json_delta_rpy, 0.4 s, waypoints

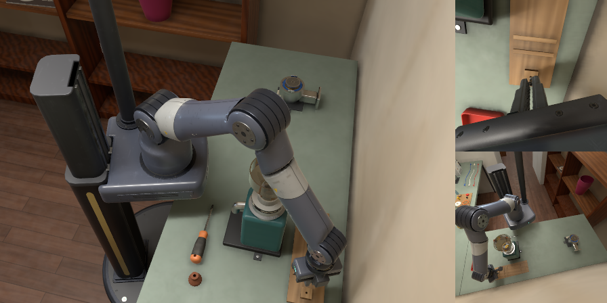R 433 -353 78, 0 1 -100, 99 14 0, 8. Base. Camera 179 -751 1164, 5 61 -79, 100 -6 1

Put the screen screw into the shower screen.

{"arm": {"position": {"x": 30.2, "y": 107.5, "z": 51.1}, "rotation": {"roll": -0.2, "pitch": 0.0, "yaw": 24.6}, "grip": 0.00}}
